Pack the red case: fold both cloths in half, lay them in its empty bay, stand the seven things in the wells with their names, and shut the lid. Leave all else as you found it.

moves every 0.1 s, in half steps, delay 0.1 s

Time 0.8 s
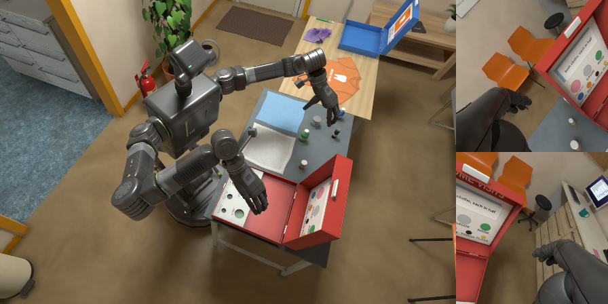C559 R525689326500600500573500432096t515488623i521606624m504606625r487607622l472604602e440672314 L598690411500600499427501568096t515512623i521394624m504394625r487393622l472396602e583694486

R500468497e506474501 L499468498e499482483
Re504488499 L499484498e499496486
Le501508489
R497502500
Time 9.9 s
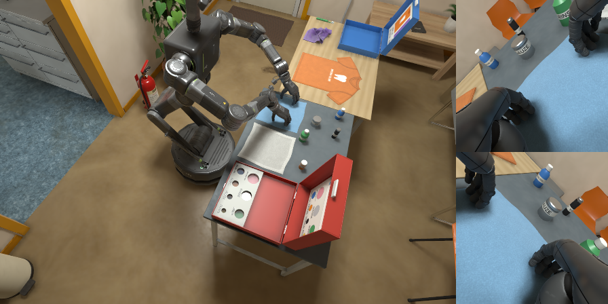C559 R589795486501600500599499485055t515511625i521584626m504578625r488578622l472589609e515724431 L606795527501600499420501560065t515496625i521414626m504418625r488420622l473417609e552736612

Rt500504500i500496500m500495500r500495500 Lt500497500i500504500m500505500r500505500
Rt500504500i500496500m500495500r500495500 Li500504500m500505500r500505500l500505500
Rt500504500i500495500m500495500r500495500 Lt500497500i500505500m500505500r500505500l500505500
Rt500504500i500495500m500495500r500495500 Lt500497500i500505500m500505500r500505500l500505500
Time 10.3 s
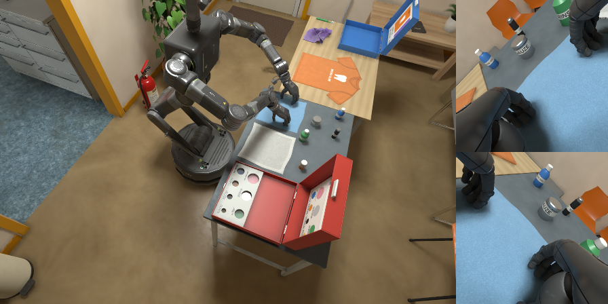C559 R589795486501600500599499485045t515515625i521579626m504572625r488572622l472590609e515724431 L606795527501600499420501560057t515494625i521419626m504424625r488426622l473424609e552736612

Rt500504500i500494500m500495500r500495500 Lt500497500i500505500m500505500r500505500l500505500
Rt500505500i500494500m500495500r500495500 Lt500496500i500505500m500505500r500505500l500505500
Rt500505500i500494500m500495500r500495500 Lt500496500i500505500m500505500r500505500l500505500
Rt500505500i500494500m500495500r500495500 Lt500495500i500506500m500505500r500505500l500505500
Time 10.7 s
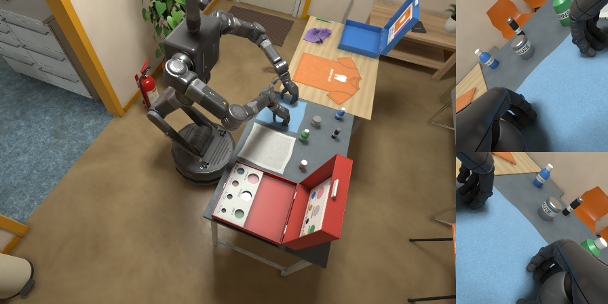C559 R589795486501600500599499485034t515519625i521572626m504565626r488566622l472590609e515724431 L606795527501600499420501560048t515491625i521425626m504431625r488432622l473430609e552736612

Rt500506500i500493500m500495500r500495500 Lt500494500i500506500m500505500r500505500l500505500
Rt500506500i500493500m500495500r500495500 Lt500493500i500506500m500505500r500505500l500505500
Rt500507500i500493500m500494500r500495500 Lt500492500i500506500m500505500r500505500l500505500
Rt500507500i500493500m500494500r500495500 Lt500492500i500506500m500505500r500505500l500505500
